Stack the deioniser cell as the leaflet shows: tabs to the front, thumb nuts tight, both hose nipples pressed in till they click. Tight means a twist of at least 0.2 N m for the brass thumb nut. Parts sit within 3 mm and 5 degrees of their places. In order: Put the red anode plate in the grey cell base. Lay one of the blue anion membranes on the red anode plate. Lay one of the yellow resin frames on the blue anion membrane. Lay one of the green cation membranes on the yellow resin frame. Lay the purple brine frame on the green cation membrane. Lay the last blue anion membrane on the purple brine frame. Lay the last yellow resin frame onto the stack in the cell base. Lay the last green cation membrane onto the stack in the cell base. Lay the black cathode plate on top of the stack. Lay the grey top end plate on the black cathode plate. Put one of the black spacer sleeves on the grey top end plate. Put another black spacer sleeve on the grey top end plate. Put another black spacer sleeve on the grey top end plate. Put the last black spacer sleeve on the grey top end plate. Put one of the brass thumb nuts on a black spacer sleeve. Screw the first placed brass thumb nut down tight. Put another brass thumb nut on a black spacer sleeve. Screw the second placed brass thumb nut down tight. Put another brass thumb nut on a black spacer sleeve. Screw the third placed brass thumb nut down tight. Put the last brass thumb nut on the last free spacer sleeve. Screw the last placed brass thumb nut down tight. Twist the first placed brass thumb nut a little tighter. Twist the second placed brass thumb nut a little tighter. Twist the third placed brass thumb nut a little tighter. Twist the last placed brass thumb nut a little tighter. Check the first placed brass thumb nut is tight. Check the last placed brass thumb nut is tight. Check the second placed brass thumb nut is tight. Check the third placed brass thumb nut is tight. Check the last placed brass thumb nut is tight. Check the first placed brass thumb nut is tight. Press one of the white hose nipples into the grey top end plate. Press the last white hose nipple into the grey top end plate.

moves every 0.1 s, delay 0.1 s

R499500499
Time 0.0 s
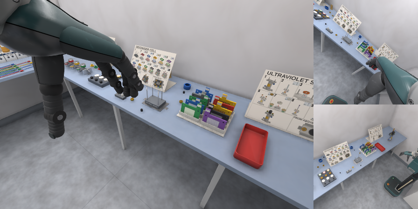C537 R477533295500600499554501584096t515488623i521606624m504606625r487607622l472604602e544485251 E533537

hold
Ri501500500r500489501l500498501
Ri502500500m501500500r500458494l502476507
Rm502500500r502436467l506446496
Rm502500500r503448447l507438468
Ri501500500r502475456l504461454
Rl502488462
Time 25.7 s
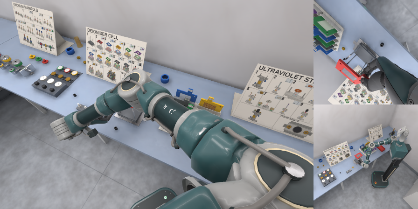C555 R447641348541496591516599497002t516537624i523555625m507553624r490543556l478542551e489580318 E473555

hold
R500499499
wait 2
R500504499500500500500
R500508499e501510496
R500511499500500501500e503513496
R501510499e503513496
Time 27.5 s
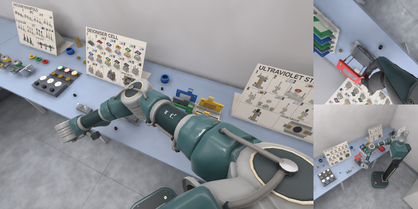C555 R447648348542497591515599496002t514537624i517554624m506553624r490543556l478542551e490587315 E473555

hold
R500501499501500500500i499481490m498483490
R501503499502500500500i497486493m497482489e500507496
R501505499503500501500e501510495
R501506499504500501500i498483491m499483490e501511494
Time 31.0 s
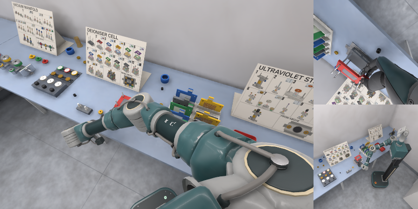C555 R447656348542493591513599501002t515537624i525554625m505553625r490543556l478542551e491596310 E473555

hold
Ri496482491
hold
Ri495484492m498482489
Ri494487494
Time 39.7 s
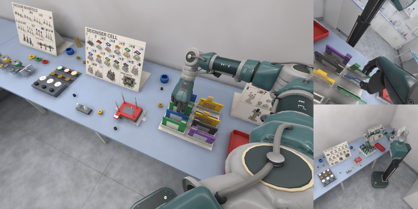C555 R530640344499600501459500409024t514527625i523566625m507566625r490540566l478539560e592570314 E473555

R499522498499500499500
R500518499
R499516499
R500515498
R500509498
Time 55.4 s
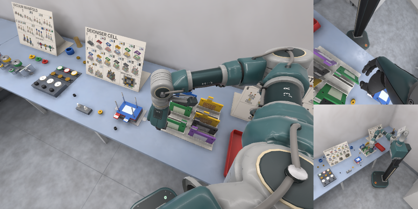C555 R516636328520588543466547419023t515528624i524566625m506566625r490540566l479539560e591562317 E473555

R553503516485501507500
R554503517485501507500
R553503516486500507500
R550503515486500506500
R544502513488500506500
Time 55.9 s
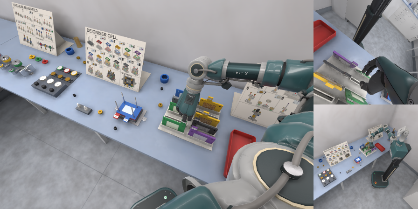C555 R541638336508598519460521411023t515528624i524566625m506566625r490540566l479539560e604558304 E473555

R537502511490500505500
R531502509491500504500
R524501506493500502500
R518501505495500502500
R512500503497500501500
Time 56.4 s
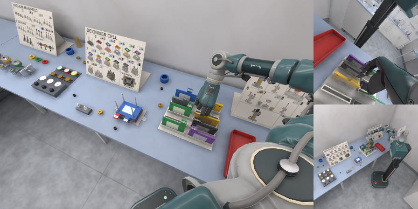C555 R558639340501600503459503409023t515528624i524566625m506566625r490540566l479539560e605558302 E473555

R507500501
R503500499
hold
hold
hold
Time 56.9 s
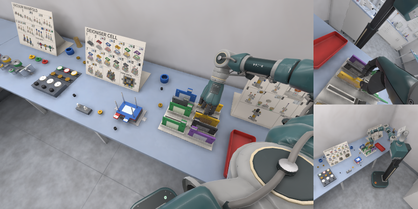C555 R561640341500600500459500409023t515528624i524566625m506566625r490540566l479539560e605558302 E473555

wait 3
R499508499499501500500
R499517500
R499521500e493505509
R499518500e494504507
R499515499e495503506
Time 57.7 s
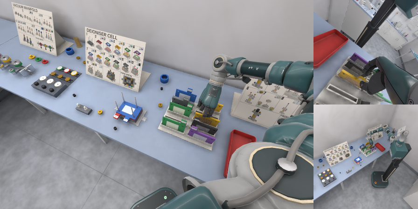C555 R560647342500600499458499409023t515528624i524566625m506566625r490540566l479539560e603560305 E473555

R500514498
R500509498
hold
hold
hold
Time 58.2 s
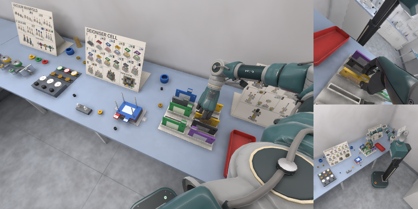C555 R561651341500600499458499409023t515528624i524566625m506566625r490540566l479539560e602561306 E473555

Rt500505500i500495500m500495500
hold
Ri500495500m500495500
Rt500504501i500494500m500494500
Rt500503500i500495500m500495500
Rt500504500i500494500m500494500
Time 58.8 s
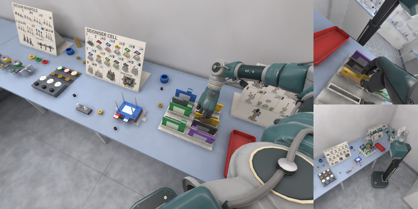C555 R561651341500600499458499409009t515534625i524558626m506557626r490540566l479539560e602561306 E473555

Rt500506500i500494500m500494500
Rt500500499i500494500m500499500
Rt501509497i499496498m500496497r500500499
Rt503525489i497490494m499489493r500500497l500500498
R499500499t505538480i496484491m499483490
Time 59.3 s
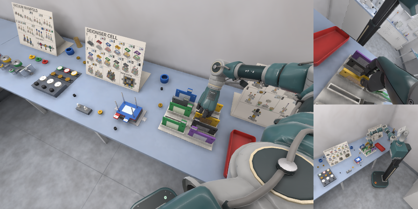C555 R561651342500600499458499409005t515535624i524554626m506554625r490541566l479539560e602561306 E473555

Rt506539478i495481490m498482489r500500497l501500497
R499493498r500500497
R499483498t506538479l501501498
R500471499t506535482i492483492m498483491r500500497l500500498
R499462499t504528487i494486494m498487493l500500498
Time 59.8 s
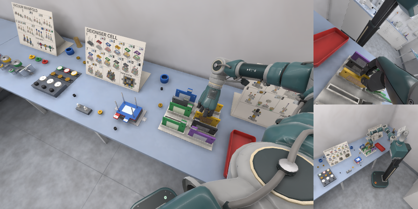C555 R560645341500600499458499409002t515537624i527553625m507554625r490540561l479540555e603559304 E473555

R499455498t505529486i493486493m498486492r500501497l500500498
R499452498500499500500t506533483i491485492m498483490r500501497l500501498
R497451498501499499500t507536480i493481490m498482489l500501498
R492452498503499498500t506537479i495482491m497481488r500501498l500501498
R480462498507500497500m499483489
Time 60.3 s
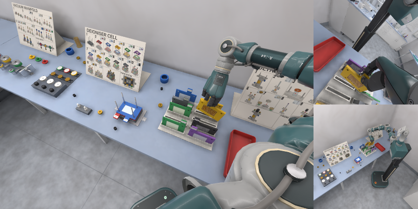C555 R559622341501600502459502409000t517538623i522554625m506553624r490541557l478541552e607555299 E473555

R466479498512500494500i497479490m499484490l500501499
R455495498516500492500t504537480r500501499
R451503499518500492500
R451507498518500492500
R452507498518500493500e481504524
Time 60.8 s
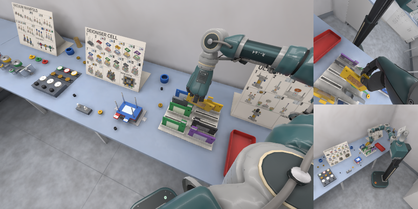C555 R540619342513595527461530413002t517537624i524554625m506553624r490543556l478542551e603555305 E473555

R452507498518500493500e475503528
R451507498518500493500
R451508498518500492500t503538479
R451508498518500492500
R452508498518500492500
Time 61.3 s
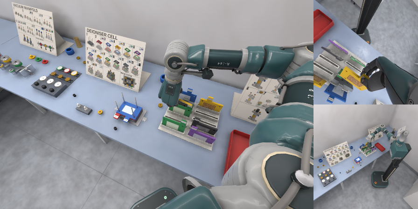C555 R516623343525580554467560427002t516537624i524554625m506553624r490543556l478542551e587559321 E473555

R452508497518500492500
R452508498518500492500e442510529
R452508498518500493500e438507525
R452508499518500492500
R452509499519500492500
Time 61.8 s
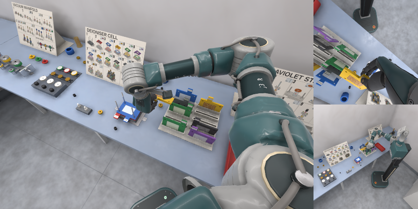C555 R496626343534559574476581446002t516537624i524554625m506553625r490543556l478542551e564563333 E473555

R452509499518499492500
R453509498518499492500
R453509498518500492500e430510496
R453510499518500492500e429500492
R455509500517499492500e432498487
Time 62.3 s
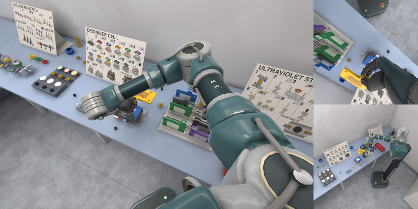C555 R470630344541525588490597477002t516537624i524554625m506553625r490543556l478542551e522568335 E473555

R459507500516499493500
R465508499514500494500
R472511500511500495500
R481513499508499497500
R490513499504499499500
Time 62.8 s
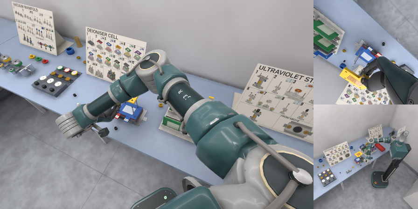C555 R455634345542502591500600498002t516537624i524554625m506554625r490543556l478542551e502571328 E473555

R497512499
R500509499
R501504499
R500501499t504537479i494479489m499484491
hold
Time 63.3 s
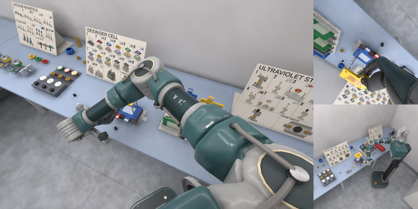C555 R454638345541500591500600500002t516537624i524554625m506554625r490543556l478542551e498575325 E473555

hold
hold
hold
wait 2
R501504498499501500500
R501509498498503500500
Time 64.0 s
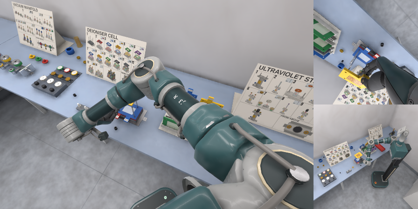C555 R454638345541501591500600500002t515537624i525554625m506554625r490543556l478542551e498575325 E473555

R501512498
R500511499499502500500
R500511499
R500511499
R500511498
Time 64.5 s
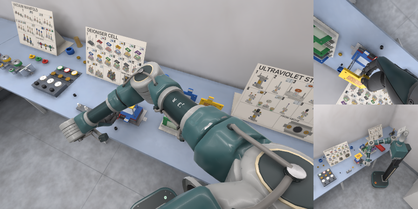C555 R454645345544503590500600497002t515537624i525554625m506554625r490543556l478542551e497579323 E473555

R500509499
R500506499
hold
hold
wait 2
R500500499
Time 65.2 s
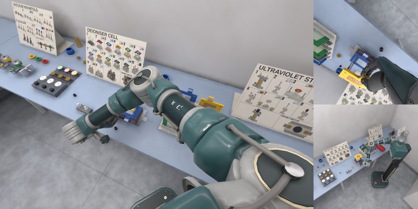C555 R454647345544503590499600497002t515537624i525554625m506554625r490543556l478542551e497581322 E473555

R500503499
R500505499
R500506498501500500500
R500505498
R500506498
R500505499
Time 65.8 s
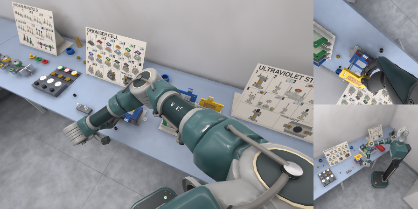C555 R454650345544502590499600498002t515537624i525554625m506554625r490543556l478542551e497582321 E473555

R500506499
R500505499
R500506499
R500505499
R500506499
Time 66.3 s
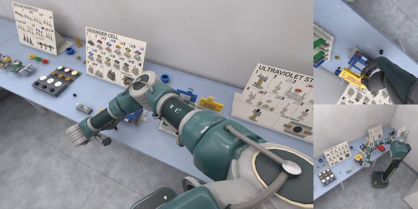C555 R454653345544502590499600498002t515537624i525554625m506554625r490543556l478542551e496584320 E473555

R500505499
R500506499
R500506498i494478488
R500506498
R500505499e502508497
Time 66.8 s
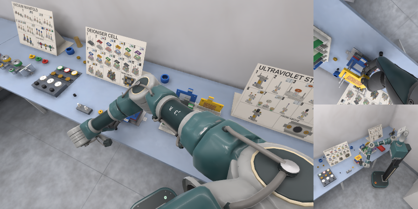C555 R454657345544502590499600498002t515537624i524554625m506554625r490543556l478542551e496586319 E473555

R500505499e504511496
R500506499
R500506499
R500505499
R500505498e502507497
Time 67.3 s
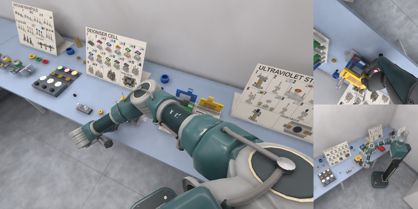C555 R454660345544502590499600498002t515537624i523554625m506554625r490543556l478542551e496590317 E473555

R500506498e503510496
R500506499e503510495
R500505499e502509495
R500505499e502509495
R500504499i496479489e502507496
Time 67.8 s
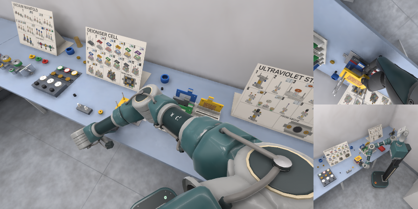C555 R454663345544502590499600498002t515537624i523554625m506554625r490543556l478542551e498595315 E473555

R500502499
hold
hold
hold
Rt502520492i497489495m499491496
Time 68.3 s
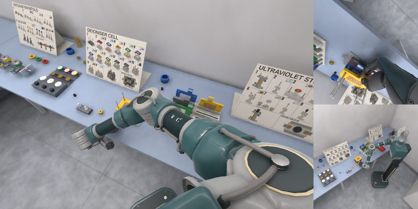C555 R454664345544502590499600498002t515537624i524554625m506554625r490543556l478542551e498596315 E473555

R500498499t501500500i499500500m500499500
R500497499t500499500i500501500m500501500
R500497499t500499500i501502500m500502500e498495502
R499498496t499500499i501502500m500503500e497497500
R497498492t500499500i500502500m500503500e498502497
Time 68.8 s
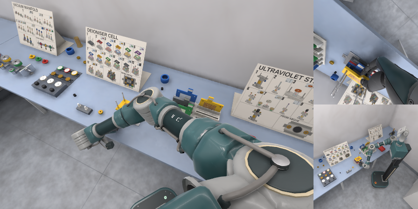C555 R454663345544502590499600498007t515534624i524556625m506556625r490543556l478542551e497594315 E473555

R495499487t500495500i500506500m500507500r500500503l501498502e499507494
R494499485i500507500r500499504l501498503e498508492
R493500485t500497500i499507499r500497504l500498505e497508491
R494500486500500500500i499502500r500498505l500499504e497508492
R496500490i500499500r500500504
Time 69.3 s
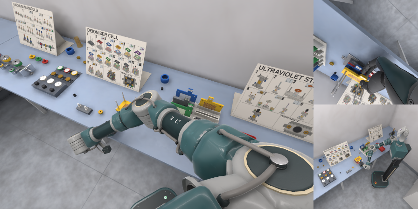C555 R451663339544502590499600498019t515530624i524565625m506564626r490540560l478539555e496598312 E473555

Rr500500504l501500502
hold
Rr500500502l500500502
Rl500500502
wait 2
R506494496496500502500t500498500i500503500m501502500e508492511
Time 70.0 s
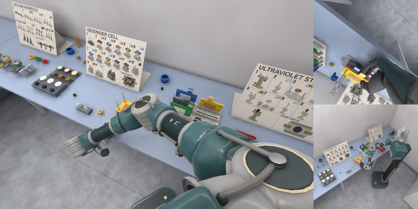C555 R451662338544502590499600498019t515530624i524563625m506564626r490541566l479539559e496599312 E473555

R513488494492500504500e517483522
R522480492488500506500e526473532
R527477490486500507500m500501500e534472533
R531474488483500508500e543476531
R532473487482500508500e548482526
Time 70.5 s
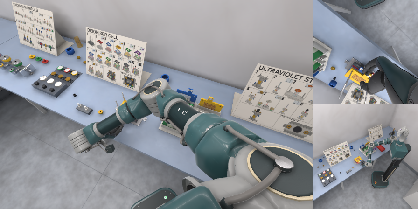C555 R458657335543519589492598483023t515528624i524566625m507566626r490541566l479539559e506590322 E473555

R532471487482500508500e551483522
R532471487482501508500
R532472488482501508500
R533475489482500509500
R534478491482500508500
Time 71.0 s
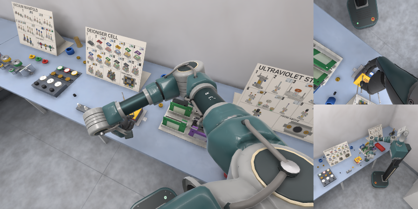C555 R475643328536553576478585451023t515528624i524566625m507566626r490541566l479539559e536580333 E473555

R535481493482500508500
R536485496482500508500
R538489498482500508500
R541493501482500508500
R542496503482500508500
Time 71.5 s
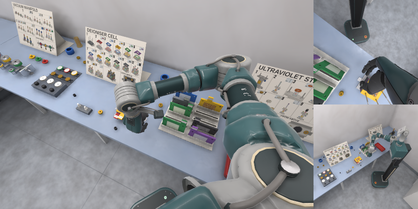C555 R492637325526579556467562428023t515528624i524566625m507566626r490541566l479539559e567574329 E473555

R542499505482500508500
R542502506482500508500
R543503507482500508500
R543503507482500508500
R540503506483500508500
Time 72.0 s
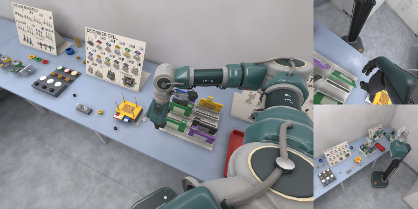C555 R513637327513595528461531414023t515528624i524566625m507566626r490541566l479539559e591568316 E473555

R536504505485500507500
R530503505488500506500
R525502504490499505500
R520501502492499504500
R515501501494500502500
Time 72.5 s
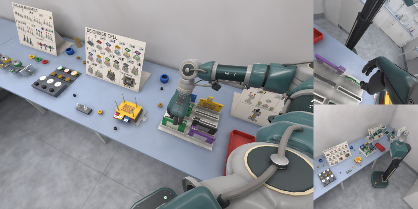C555 R528639330502600506459506409023t515528624i524566625m507566626r490541566l479539559e599565309 E473555

R510501500496500501500
R505501500497500501500
R502500499
hold
hold
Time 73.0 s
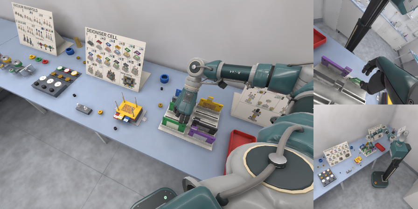C555 R532639330499600500459500409023t515528624i524566625m507566626r490541566l479539559e599564308 E473555

hold
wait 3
R500510499500500499500
R501519499
R501522498
R500518499501500500500
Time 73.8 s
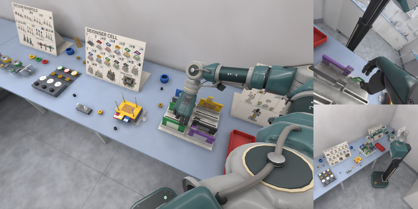C555 R532645330500600500459500409023t515528624i524566625m507566626r490541566l479539559e598566309 E473555

R499516498
R499515498
R500509499
R500503499
hold
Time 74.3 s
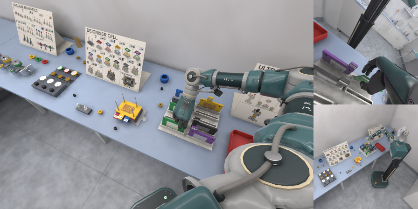C555 R532651330500600500459500409023t515528624i524566625m507566626r490541566l479539559e597568310 E473555

hold
Rt500504501i500495500m500494500
hold
Rt500504500i500495500m500494500
Rt500506500i500495500m500494500
Rt500506500i500495500m500494500
Rt500505500i500495500m500494500
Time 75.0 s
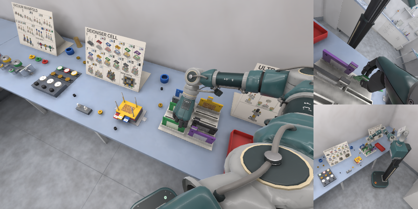C555 R532651330500600500459500409010t515534625i524559625m507558626r490541566l479539559e597568310 E473555

Rt500506500i499494500m500494500
Rt500506500i499495500m500499499
Rt500502499m500497498
Rt502517493i498493497m499490495r500500499l500500499
Rt504531484i497486493m498483491r500500497l500500497
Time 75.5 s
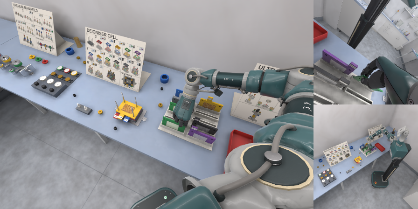C555 R532651330500600500459500409003t515537625i524555626m507555626r490541566l479539559e597568310 E473555

Rt506540476i495481489m497479487l501500497
R499494499t506539477r500500497
R499483498m497479487r500500497l501501498
R499470499t505539477i493482491m497479488l501500498
R500460498r499500497l500500498
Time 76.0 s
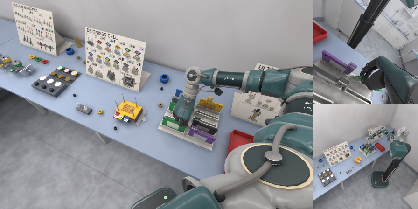C555 R532647330500600500459500409000t516539624i527553625m507553625r491541561l479540556e598566309 E473555

R499453499r499500497l500500498
R499449498
R495450498502500499500t506537479i497479490r500501497l500501498
R489454499505500497500
R480466499510500495500
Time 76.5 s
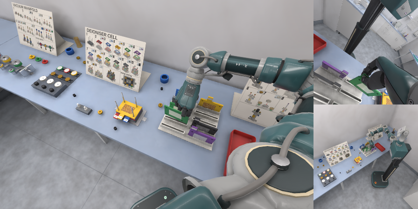C555 R531624330501600502459503409000t515541624i522555625m507554626r490541558l479540553e601560307 E473555

R473484500515500493500m498478486r500501499l500501499
R469499500518500492500
R467506501519500492500e480505520
R468507501519500492500r500502499
R468507501519500492500
